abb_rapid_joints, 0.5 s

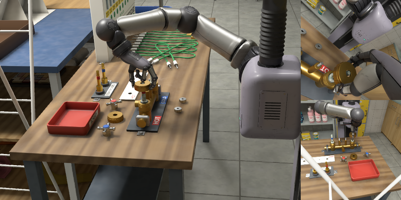R joints 119 29 72 77 -32 -111 -115, 426 -72 936, 0 0 -100, -98 21 0, 47, tips 12 9 104, 20 69 105, 5 69 105, -8 36 47. Torso joints 594. Base. Camera 168 1147 1495, 17 -88 -44, -99 -16 -6
MoveAbsJ [118.9,28.7,72.5,77.4,-31.6,-111.3,-115.0], vmax, fine, tool0;
g_MoveTo 46.8;
Set_thumb [12.2,9.3,104.5];
Set_index [20.2,68.6,105.5];
Set_middle [4.9,68.7,105.2];
Set_ring [-8.3,36.0,47.1];
Set_torso [594.4];
Set_base [0.0,0.0,0.0];

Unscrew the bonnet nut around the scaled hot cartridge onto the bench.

MoveAbsJ [128.1,25.9,64.3,75.0,-19.1,-96.4,-94.0], vmax, fine, tool0;
g_MoveTo 32.0;
Set_thumb [14.1,27.5,101.6];
Set_index [19.2,58.6,104.4];
Set_middle [4.9,59.9,103.3];
Set_ring [-8.2,36.0,47.2];
Set_base [-0.1,-0.1,0.0];
